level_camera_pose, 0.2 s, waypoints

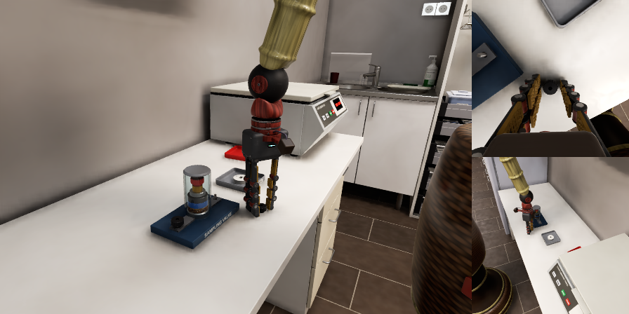R 67 339 623, 0 100 0, 88 0 47, 34. Base. Camera 1112, 1 34 94, 100 -2 0
R517585406500600500588500547034 B500500500

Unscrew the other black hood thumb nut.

hold
